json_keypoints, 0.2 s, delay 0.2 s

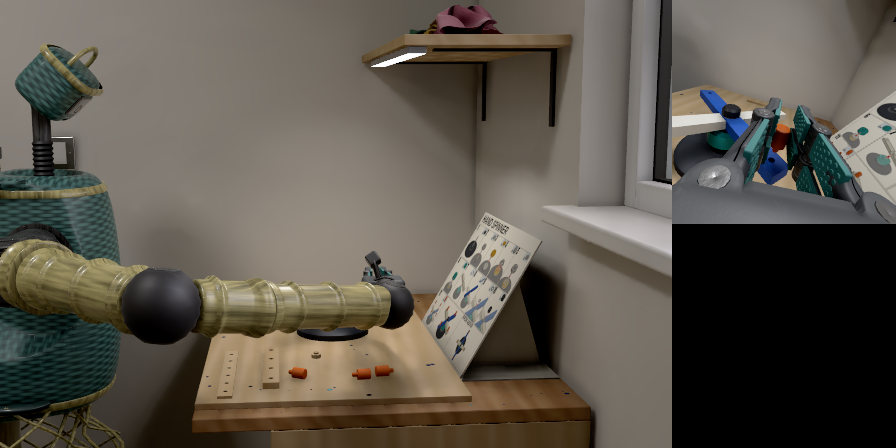R 761 -57 148, -8 100 0, 100 8 1, 18. Camera 697 -1839 519, -1 99 -14, 100 1 -1
{"arm": {"points": [770.6, -176.7, 148.0, 741.6, -58.7, 147.9, 779.7, -55.5, 148.2]}}

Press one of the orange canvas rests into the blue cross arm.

{"arm": {"points": [767.9, -178.3, 139.2, 742.7, -60.0, 138.9, 773.2, -57.4, 139.1]}}
